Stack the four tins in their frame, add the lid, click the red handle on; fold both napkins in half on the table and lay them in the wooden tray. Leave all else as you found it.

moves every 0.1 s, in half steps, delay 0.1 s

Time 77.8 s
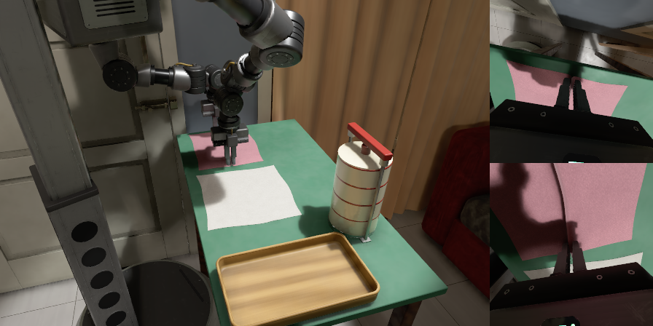C533 R489654490500600500597500526002e523547454 L476654543500600501597500525003e405584515

hold
hold
hold
L500506500500500500500
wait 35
R503508500
R503498500 L500496500
R503490500 L500488500
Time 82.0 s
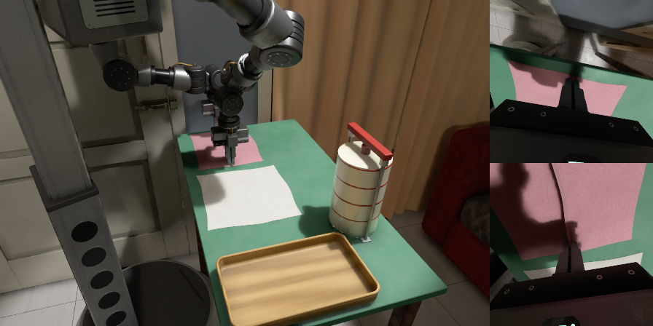C533 R489654490500600500597500526002e524547454 L476654543500600500597500525002e406584515

R503488500 L500486500
hold
hold
R498500499
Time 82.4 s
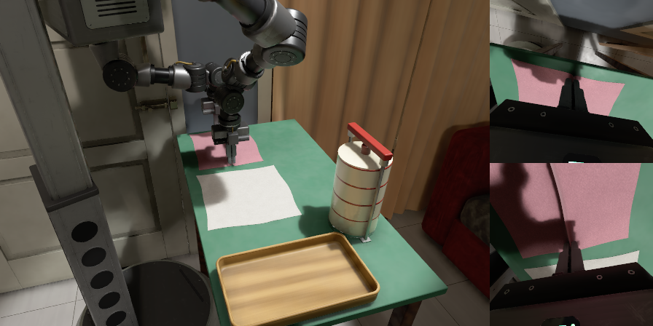C533 R490652490500600500597500526002e525546454 L476652543500600500597500525002e405585515

hold
R504488501 L506490502
R513468502 L514468505
R529444508e531458505 L529442508501500498500
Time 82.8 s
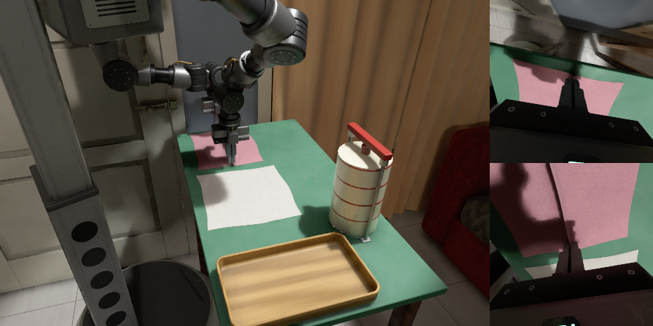C533 R490650490500600500597500526002e525546454 L476650544500600500597500525002e405585515

R543428512500500497500e538442506 L543426512501500496500
R558418515e543434502 L557418514502500494500
R563416516500500497500e542434496 L563416516502500494500
R552428513500500497500e534444498 L552428513
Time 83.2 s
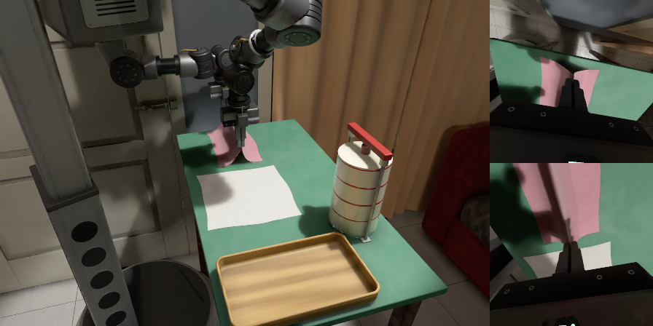C533 R500636493501600501597498526002e532535454 L485635546503600501597497525002e410583519

R531452508e520462500 L533450509
R503486500500500497500 L503486500
R475520494 L473520493
R452544487500500500500 L452546487499500502500
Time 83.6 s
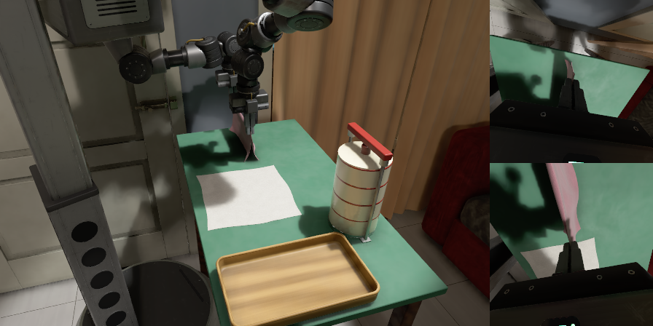C533 R504628494503600501597497526002e537527454 L490628547504600502597496525002e416581522

R443554486 L443556486
R440558483500500503500 L441558486498500503500
R439560482499500504500 L439560485499500504500
R440558483 L440558483
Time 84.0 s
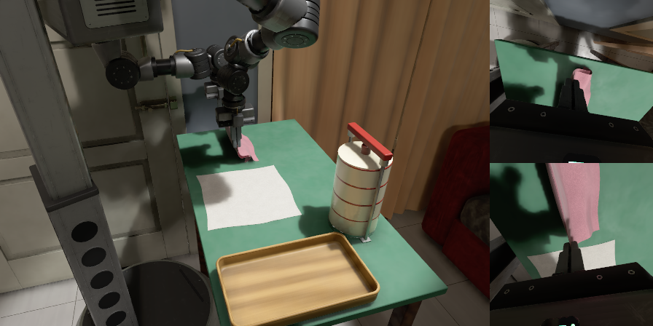C533 R493639491502600500597498526002e531537455 L479639544502600500597498526002e407584518

R442556485499500502500e461544506 L440558483500500503500
R448548487499500502500e464536506 L449548488
R458540489e470530503 L460540490499500502500
R471532492 L473530493
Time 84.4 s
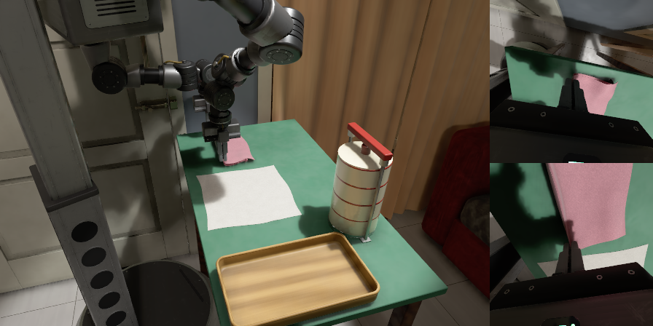C533 R482650488500600500597500525002e523546456 L468649541501600500597499526002e397586513

R485526494 L482526494
R492516497502500501524 L492516497500500500524
L496508499
R498506499
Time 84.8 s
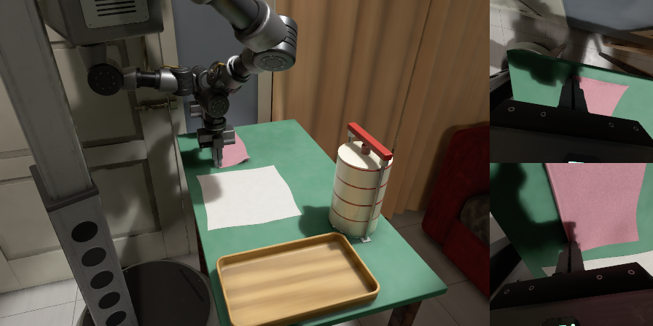C533 R479654487500600500597500525003e520549456 L465654541500600500597500526006e395586511

hold
hold
hold
R504498501500500500504 L502496501502500501504
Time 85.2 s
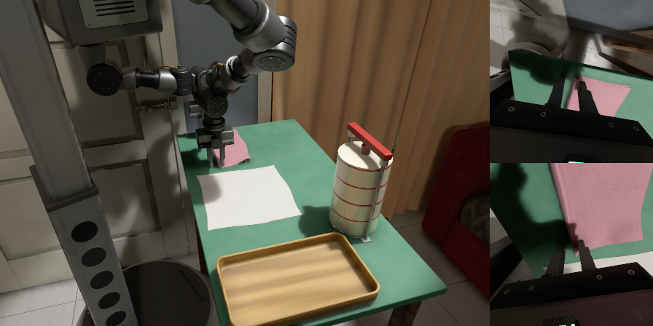C533 R478654487500600500597500526026e520550455 L465654540500600500597500526026e394586511

R504482501 L502480501
R503468502 L502466501
R502462501 L501462498
R501470498 L498472499
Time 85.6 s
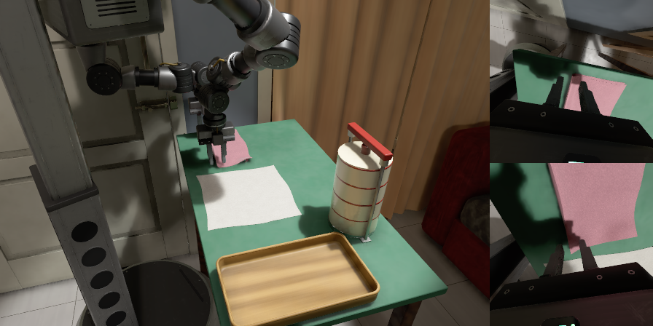C533 R479650488500600500597500526030e521548456 L465649541500600501597500526030e393586512

L500484500
hold
R499500502
hold
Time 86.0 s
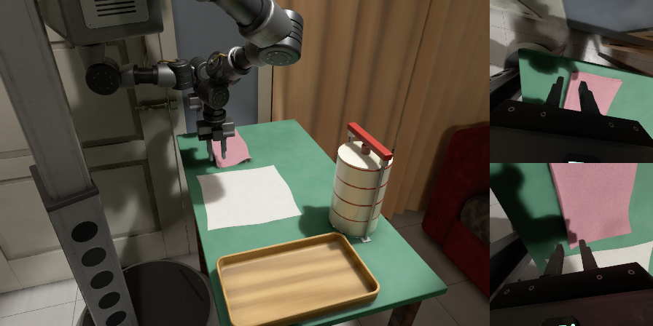C533 R479647487500600500597500525030e523546456 L465646541500600501597500526030e393586513

hold
hold
R500518503 L506518499
R502534507 L511534498
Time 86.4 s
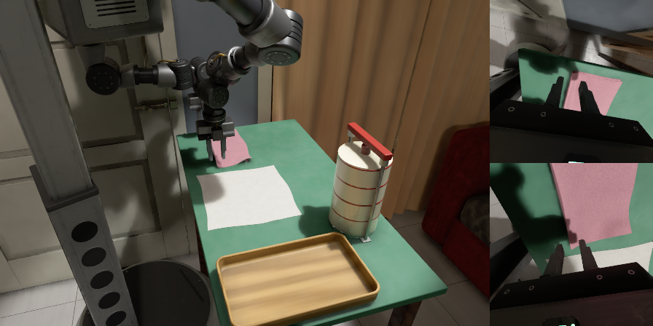C533 R479647487500600500597500526030e523546456 L465646541500600501597500526030e393586513

R501540506e482514504 L511538498
R500530503 L506528499
R500516500 L500516503
hold
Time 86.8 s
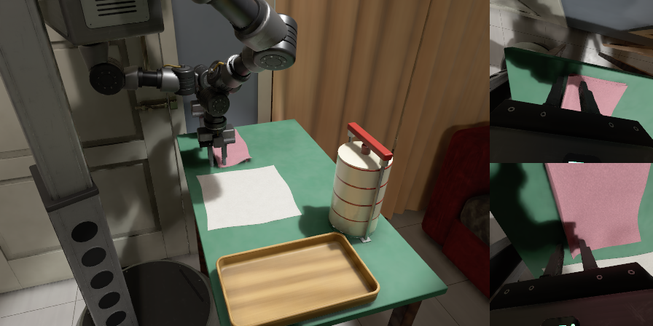C533 R479654489500600500597500526030e520549456 L467653540500600500597500525030e396586512

L500502500
R500504500499500502470 L500502500500500500470
hold
hold
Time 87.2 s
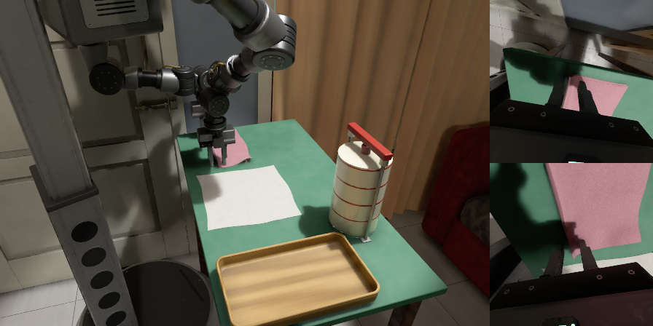C533 R479654488500600500597500526030e519549456 L467654541500600501597500525019e396586512

hold
hold
hold
hold
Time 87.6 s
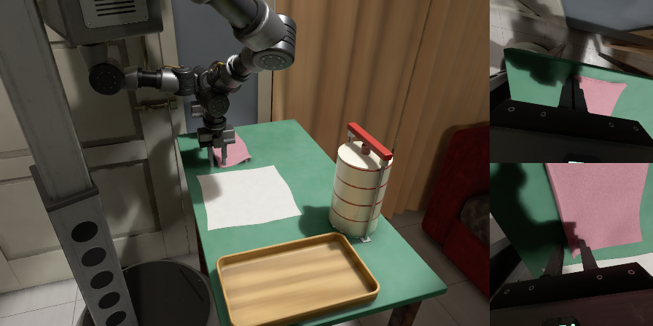C533 R479654489500600500597500525023e519549456 L466654541500600501597500525002e396586512

hold
hold
R500502497
L502498501
R498492499 L502490501
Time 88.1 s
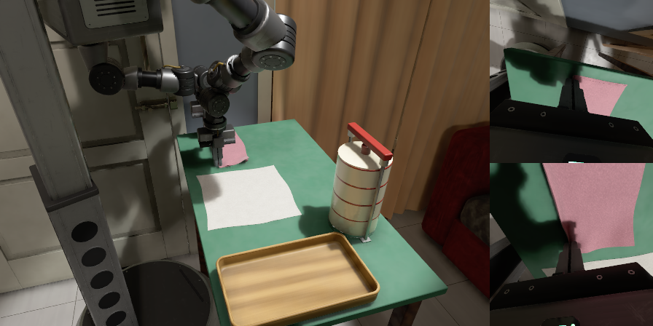C533 R479654489500600500597500526002e519549456 L466654541500600501597500525002e396586512

R498484499 L500482500
R500484500 L500484500
hold
hold
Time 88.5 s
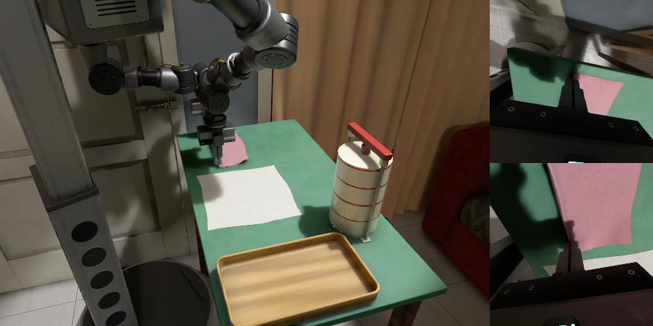C533 R479651488500600500597500525002e520548456 L467651541500600501597500525002e395586512

L500500500
hold
R504488501500502500500 L503488502
R509466504500504500500 L509466504501504498500
R518438513 L518438513504504495500
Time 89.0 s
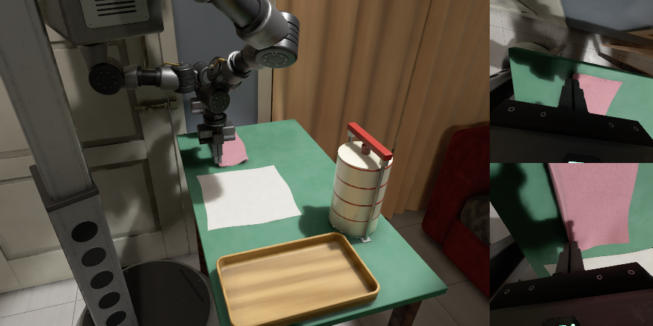C533 R479650489500600500597500525002e521548456 L467649541500600501597500525002e395586512

R523416522500502500500 L523416522506504492500
R527402527e532434524 L527402527508502489500
R529394531e533424526 L528396530509500487500
R529390531e529416528 L529392531509500487500e511494535
